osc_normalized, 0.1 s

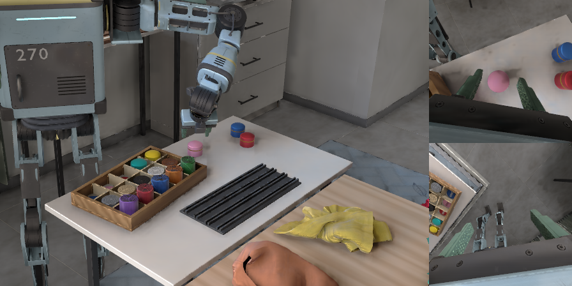R 385 -197 371, 0 0 -100, 0 -100 0, 110. L 196 443 79, -57 3 -82, 6 100 0, 67. Base. Camera 2035 0 1025, -86 24 -46, 25 97 3

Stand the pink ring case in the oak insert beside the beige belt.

[0.000, 0.000, 0.000, 0.000, 0.000, 0.000, -1.00, 0.000, 0.000, 0.000, 0.000, 0.000, 0.000, -0.21, 0.000, 0.000, 0.000]
